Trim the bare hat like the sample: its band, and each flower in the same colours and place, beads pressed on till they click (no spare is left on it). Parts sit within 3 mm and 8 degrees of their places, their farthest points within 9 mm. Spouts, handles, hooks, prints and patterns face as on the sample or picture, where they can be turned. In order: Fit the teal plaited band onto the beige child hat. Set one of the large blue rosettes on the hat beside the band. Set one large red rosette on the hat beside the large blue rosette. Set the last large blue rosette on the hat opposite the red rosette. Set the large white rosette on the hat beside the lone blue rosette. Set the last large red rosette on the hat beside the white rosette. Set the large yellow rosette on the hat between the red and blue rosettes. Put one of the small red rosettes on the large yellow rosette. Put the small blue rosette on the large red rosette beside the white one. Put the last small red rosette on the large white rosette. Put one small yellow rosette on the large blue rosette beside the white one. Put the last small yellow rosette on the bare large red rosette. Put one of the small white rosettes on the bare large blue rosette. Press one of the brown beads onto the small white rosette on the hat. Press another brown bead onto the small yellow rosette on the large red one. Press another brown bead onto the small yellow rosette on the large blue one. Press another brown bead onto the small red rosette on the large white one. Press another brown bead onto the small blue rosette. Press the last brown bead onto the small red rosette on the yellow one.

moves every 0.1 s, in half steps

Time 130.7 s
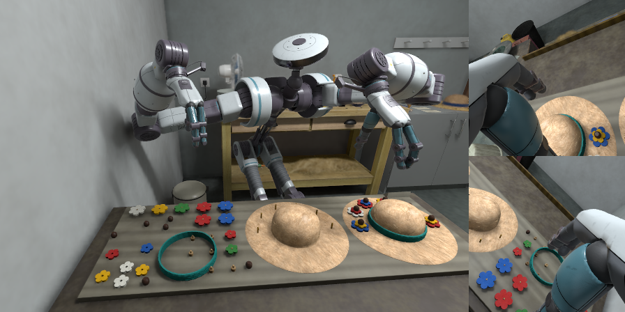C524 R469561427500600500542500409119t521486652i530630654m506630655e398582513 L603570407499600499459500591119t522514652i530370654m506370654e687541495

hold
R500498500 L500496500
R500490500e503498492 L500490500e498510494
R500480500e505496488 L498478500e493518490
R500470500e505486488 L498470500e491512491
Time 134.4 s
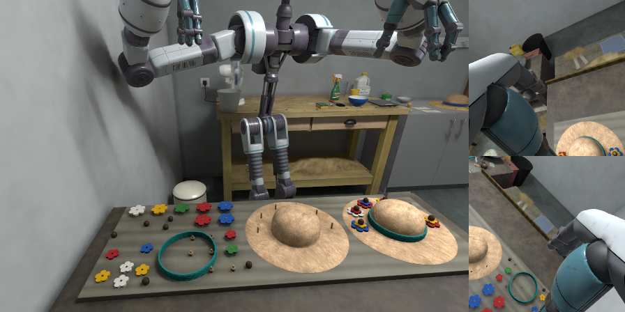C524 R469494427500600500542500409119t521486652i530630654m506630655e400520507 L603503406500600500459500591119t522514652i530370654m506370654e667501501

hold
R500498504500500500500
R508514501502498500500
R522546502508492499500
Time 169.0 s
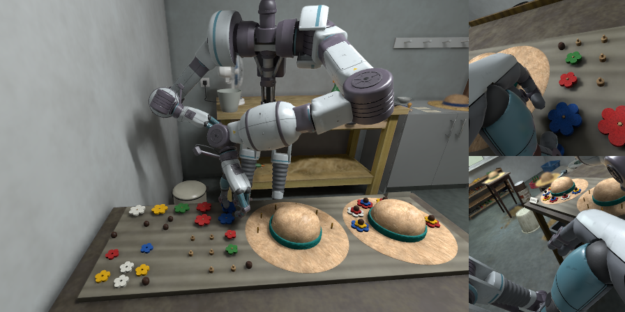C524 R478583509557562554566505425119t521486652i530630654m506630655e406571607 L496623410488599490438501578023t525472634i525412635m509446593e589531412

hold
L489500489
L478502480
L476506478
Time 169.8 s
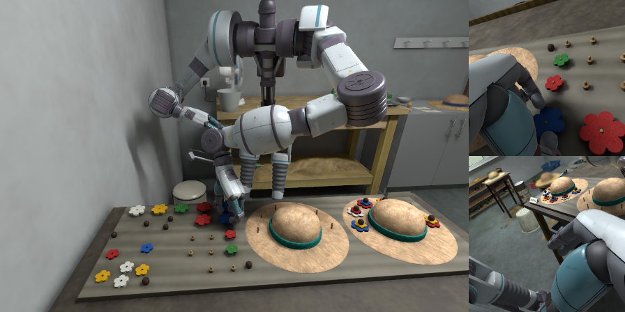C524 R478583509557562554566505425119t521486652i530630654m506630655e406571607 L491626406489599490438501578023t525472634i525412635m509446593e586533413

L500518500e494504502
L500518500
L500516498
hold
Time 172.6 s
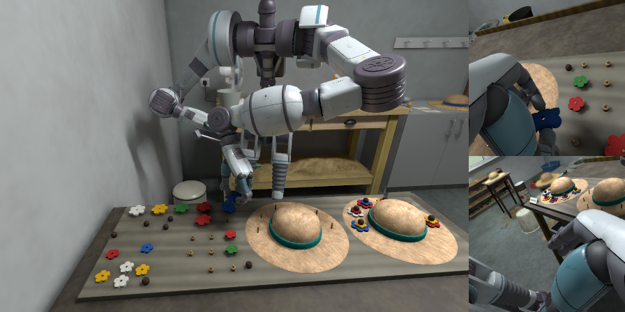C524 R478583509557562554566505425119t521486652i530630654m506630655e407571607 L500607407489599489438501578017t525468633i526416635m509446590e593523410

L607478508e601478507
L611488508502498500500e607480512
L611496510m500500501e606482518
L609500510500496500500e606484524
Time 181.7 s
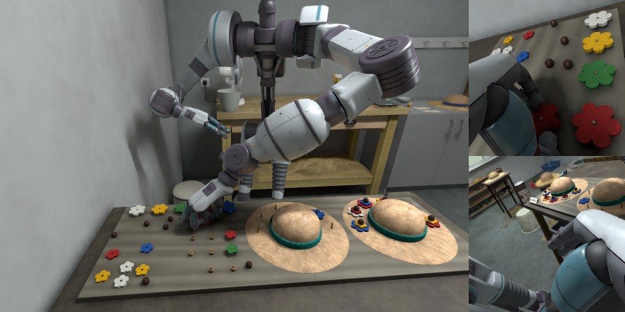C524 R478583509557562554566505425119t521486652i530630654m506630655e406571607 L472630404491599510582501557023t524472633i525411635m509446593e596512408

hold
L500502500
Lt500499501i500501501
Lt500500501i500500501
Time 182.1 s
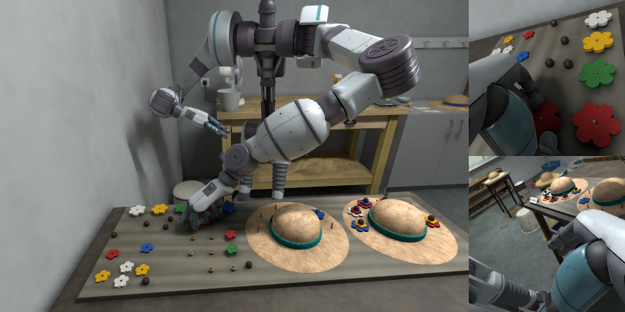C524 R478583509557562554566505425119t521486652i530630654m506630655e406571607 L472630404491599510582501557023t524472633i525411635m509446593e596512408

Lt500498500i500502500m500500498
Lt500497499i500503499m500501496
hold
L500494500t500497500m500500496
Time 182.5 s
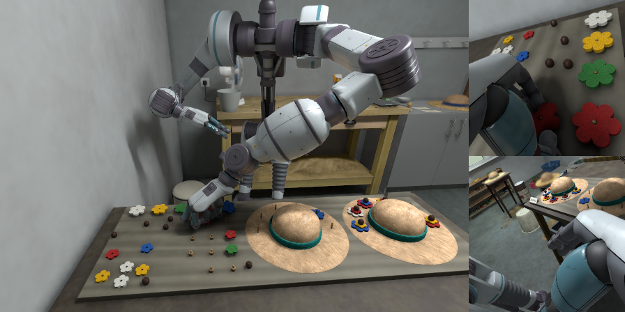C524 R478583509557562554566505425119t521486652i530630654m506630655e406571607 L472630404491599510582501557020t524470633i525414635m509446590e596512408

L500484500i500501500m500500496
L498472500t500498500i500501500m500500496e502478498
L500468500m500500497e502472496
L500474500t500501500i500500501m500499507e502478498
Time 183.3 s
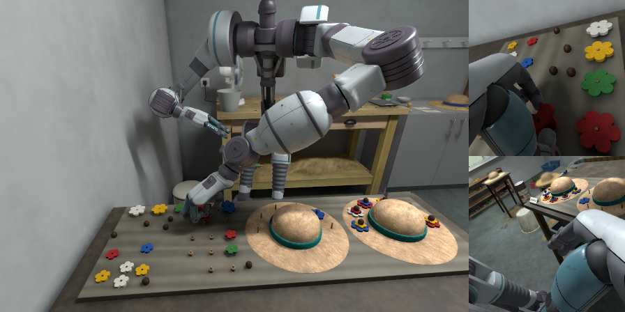C524 R478583509557562554566505425119t521486652i530630654m506630655e406571607 L473624404491599510582501557017t524468633i525416635m509446591e597508407

L500476500498496500500m500500497e504484500
L502452502500492500500e512470499
L510424499500488500500t500501500i500499500e524452498
L526418496500484500500m500500501e538450501
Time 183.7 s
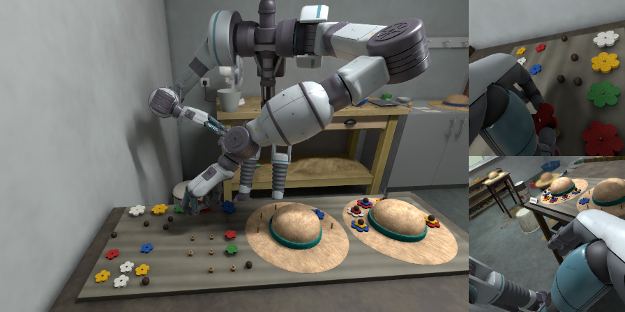C524 R478583509557562554566505425119t521486652i530630654m506630655e406571607 L473615404490599509579502561016t524467633i526416635m509446587e599503407

L556430492500482500500m500500502e567458507
L585448488500482500500e589468516
L605474488502482500500e604484523
L611484486502482500500m500500501e606492528
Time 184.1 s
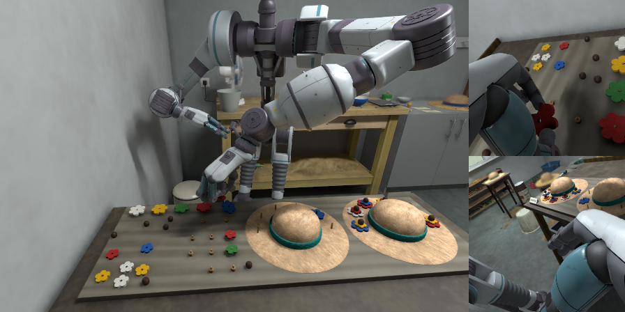C524 R478583509557562554566505425119t521486652i530630654m506630655e407571607 L488604402489599508571502571017t524468633i526416635m509446589e616496410

L611492486500482500500e605498532
L611498486500480500500m500500501e601498537
L609502486502480498500
L609498484502482498500m500500501
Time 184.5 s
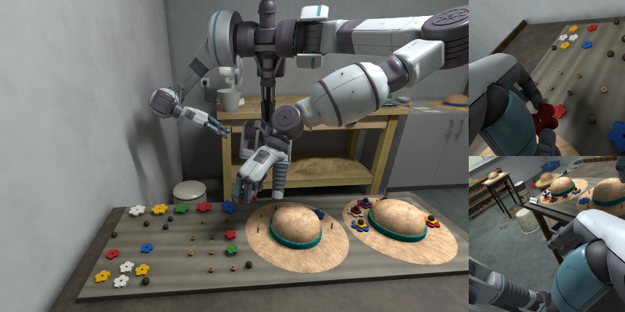C524 R478583509557562554565505425119t521486652i530630654m506630655e406571607 L511603398488599506560502580017t524468633i526416635m509446590e637496418

L611502486500482498500e594498551
L613502488500482500500e592500557
L611500486500480500500e589498560
L609500486500480500500e585498564
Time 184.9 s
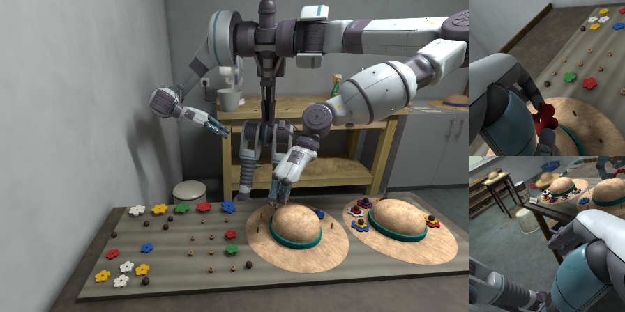C524 R478583509557562554565505425119t521486652i530630654m506630655e407571607 L534603395487599505549502587017t524468633i526416635m509446591e657496429

L609502486500482500500e583502568
L609502486500482500500e584516578
L611514486502482498500e578522577
L609518484500480498500e565514571
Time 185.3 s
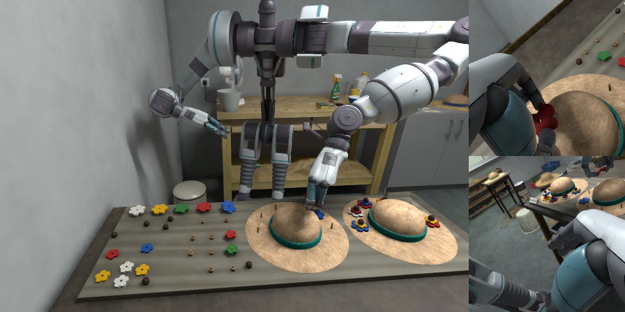C524 R478583509557562554565505425119t521486652i530630654m506630655e406571607 L556604392487599503537502593017t524468633i526415635m509446591e674498445

L599540487500480500500e546512555
L585552486500482500500
L558566492500486500500
L532564494500488498500
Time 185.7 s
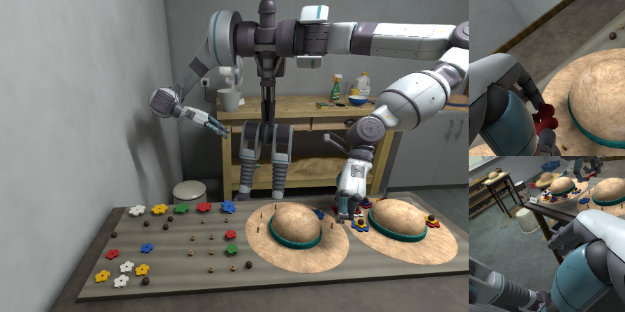C524 R478583509557562554566505425119t521486652i530630654m506630655e406571607 L573612390486599502527502596017t524468633i526415635m509446591e681502453

L512542497
L502516498
hold
hold
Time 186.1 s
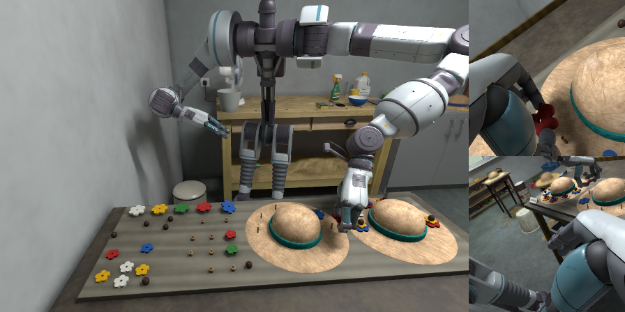C524 R478583509557562554566505425119t521486652i530630654m506630655e406571607 L575619389487599501523502597017t524468633i526415635m509446591e680504452

hold
hold
L495506508502498494500
L491512519503496486500
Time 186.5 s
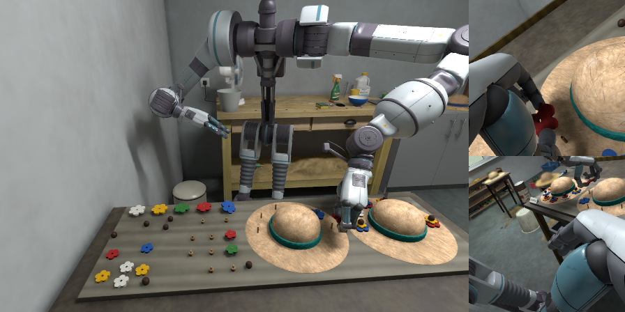C524 R478583509557562554566505425119t521486652i530630654m506630655e406571607 L575619389487599501523502597017t524468633i526415635m509446591e679504452

L486514527503496482500
L488514525503496480500
L488514523505496480500e463502461
L489516519505496482500e463500461
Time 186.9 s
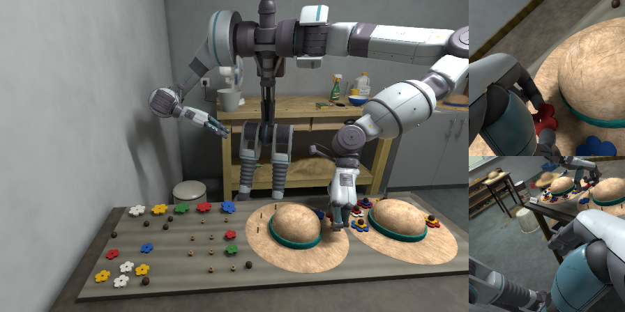C524 R478583509557562554566505425119t521486652i530630654m506630655e406571607 L573622394499600503520497598017t524468633i526415635m509446591e673505445

L495516510503498486500
L502518502
L504514496502500496500
L504510496
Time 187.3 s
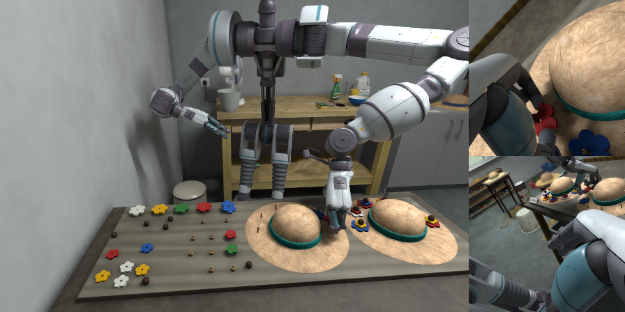C524 R478583509557562554566505425119t521486652i530630654m506630655e406571607 L573626396507600505518494598017t524468633i526415635m509446591e669506441

L502508498
L502506498
L502504496
L502504496
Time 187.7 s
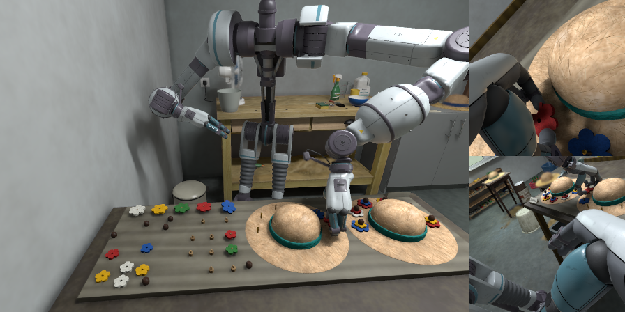C524 R478583509557562554566505425119t521486652i530630654m506630655e406571607 L573627395508600505518493598017t524468633i526415635m509446591e669506441

L502504498
L500504500
hold
hold
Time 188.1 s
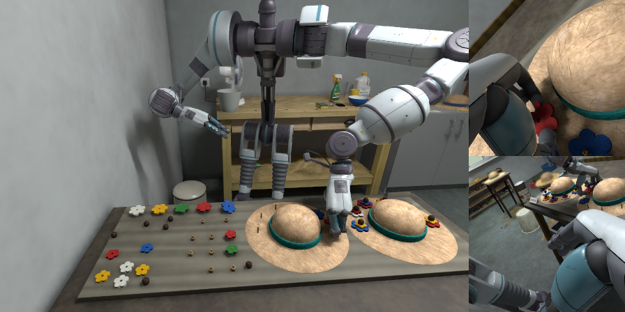C524 R478583509557562554566505425119t521486652i530630654m506630655e406571607 L573628395508600505518493598017t524468633i526415635m509446591e669507441

hold
Lt500501501i500499501
Lt500504502i499496502m500500501
Lt500508502i499492502m500500502
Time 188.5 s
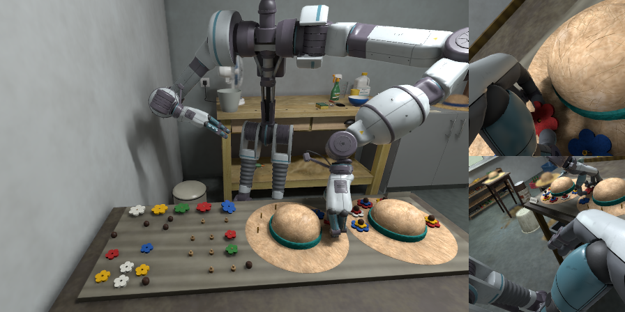C524 R478583509557562554566505425119t521486652i530630654m506630655e406571607 L573628395508600505518493598019t524469634i525414636m509446591e669507441

Lt500508502i499492502m500500502
hold
hold
Li499497500
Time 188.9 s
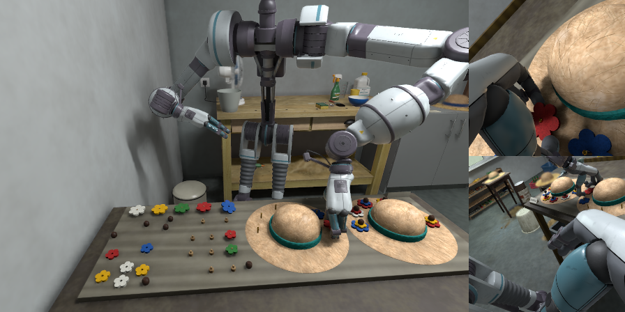C524 R478583509557562554566505425119t521486652i530630654m506630655e406571607 L573627395508600505518494598030t524477636i525408637m509446593e669507441

hold
hold
Li499498501
hold
hold
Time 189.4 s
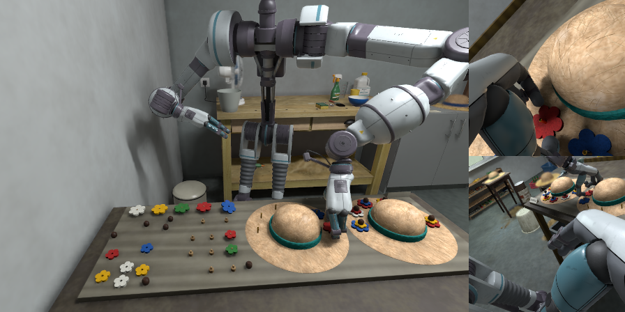C524 R478583509557562554566505425119t521486652i530630654m506630655e406571607 L573627395508600505518494598031t524477636i524406637m509446593e669507441

L502502500495500512500
L504504500492500525500
L508504501490500531500
L506502502490500531500
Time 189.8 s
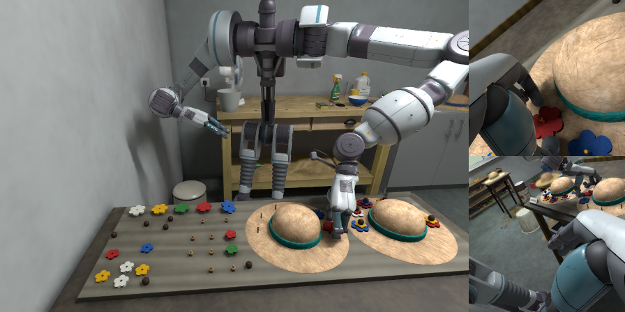C524 R478583509557562554566505425119t521486652i530630654m506630655e406571607 L573628395495600501518500598032t524477636i524405638m509446593e674508447

L504500500493500521500i500501500
L500500500
hold
Li500501499
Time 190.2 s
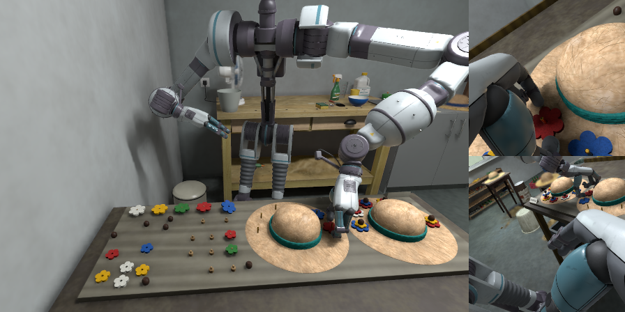C524 R478583509557562554566505425119t521486652i530630654m506630655e407571607 L573628395486599498518505598031t524477636i524405638m509446593e677509450

Lt500499497i501502497
Lt500496497i501505497
L500502500t500496498i501505498
L500502500t500496500
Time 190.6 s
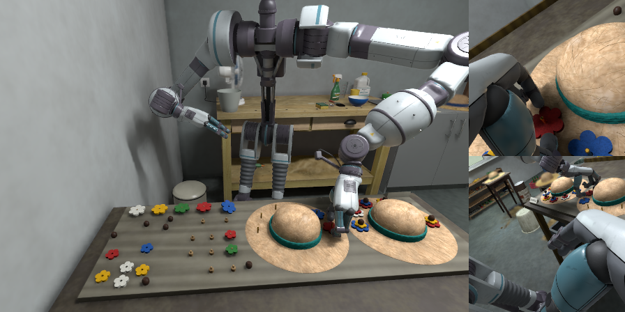C524 R478583509557562554566505425119t521486652i530630654m506630655e406571607 L573628395486599498518505598025t524474633i525410635m509446593e677509450

Li500502500
Lt500501500i500500501
Lt500499500i500501500m500500498
L500502500t500498499i500502499m500500496
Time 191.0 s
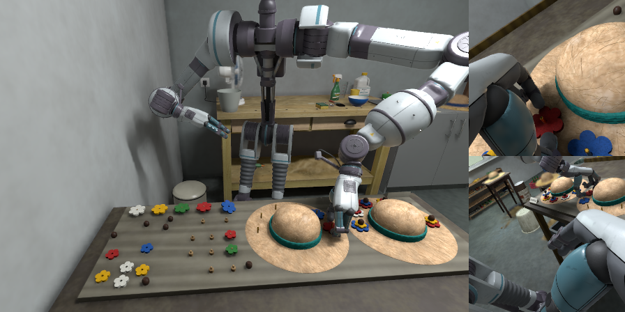C524 R478583509557562554566505425119t521486652i530630654m506630655e406571607 L573628395486599498518505598024t524473633i525412635m509446592e677509450

L500504500i500502499
Lt500499500i500500501m500500502
L500502500500502500500
L500500498500514500500
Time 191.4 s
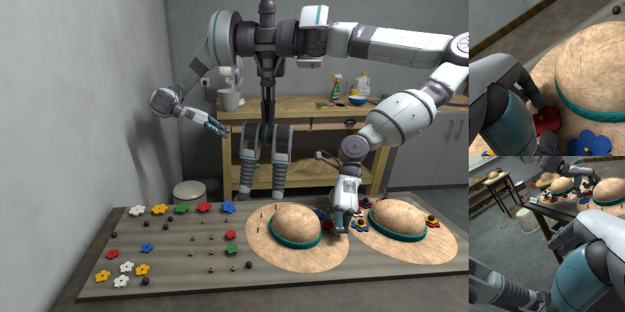C524 R478583509557562554566505425119t521486652i530630654m506630655e406571607 L573628395486599498519505598022t524472633i525412635m509446592e677509450

L500500498500526500500e506484504
L500500498500534500500
L500498498500534500500i500500499
L500498498500522500500
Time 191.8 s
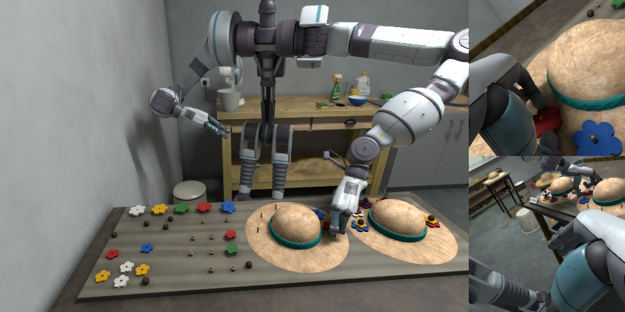C524 R478583509557562554566505425119t521486652i530630654m506630655e406571607 L573628395487599501541505591023t524472633i525412635m509446593e678506451

hold
hold
L500500500500500502500
hold
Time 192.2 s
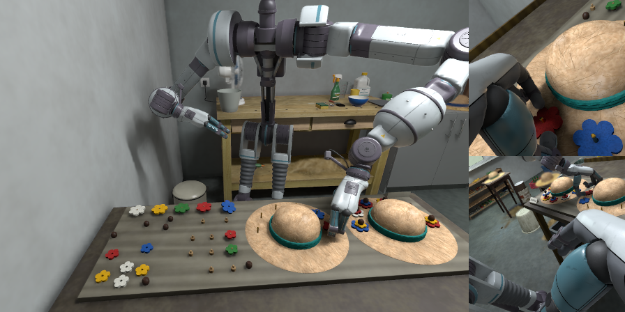C524 R478583509557562554566505425119t521486652i530630654m506630655e406571607 L573628395486599501542505591022t524472633i525412635m509446593e679506451

hold
hold
Lt500502500i500498500
Lt500504500i500496500
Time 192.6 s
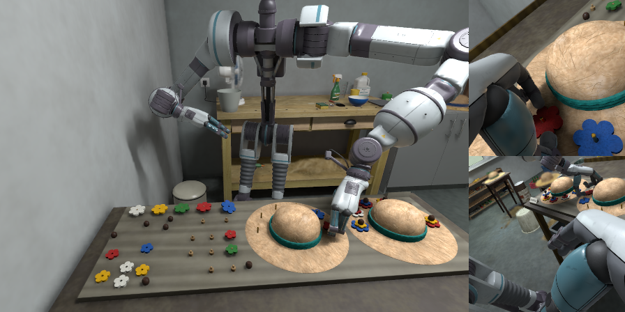C524 R478583509557562554566505425119t521486652i530630654m506630655e406571607 L573628395486599501542505591024t524472633i525411635m509446593e679506452

hold
hold
hold
hold
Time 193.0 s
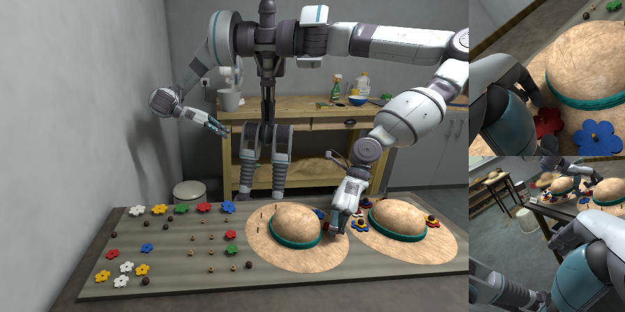C524 R478583509557562554566505425119t521486652i530630654m506630655e406571607 L573628395486599501542505591028t524475633i525408635m509446593e679506452

L500482502
L500460502e515490519
L498430500502500498500e524476526
L492414505e522470524
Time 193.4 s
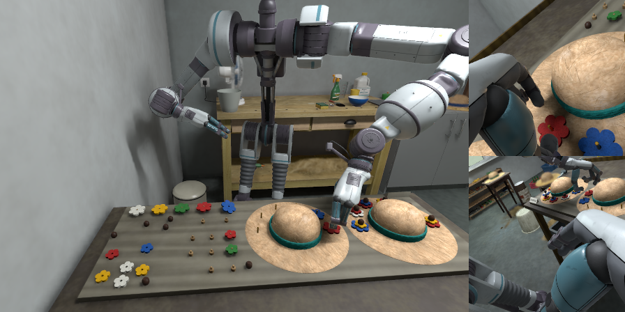C524 R478583509557562554566505425119t521486652i530630654m506630655e406571607 L573621395486599501542505591028t524475633i525408635m509446593e681504455

L463414513504502500500
L433432521504502500500
L406456527504502498500
L396476530504500498500e441502428
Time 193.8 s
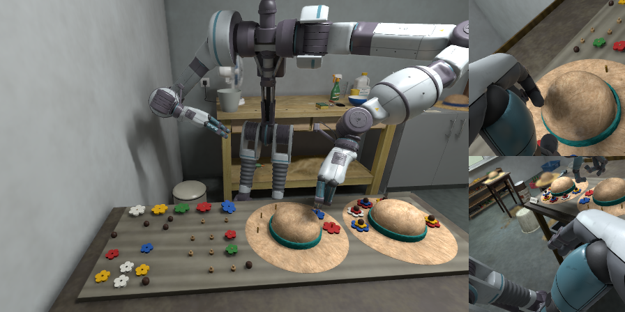C524 R478583509557562554566505425119t521486652i530630654m506630655e406571607 L559606400487599504543502590028t524475633i525408635m509446593e680500452

L390492532504500498500e428508419
L392496532504502498500e418510418
L392498532e410512420
L392500534504500498500
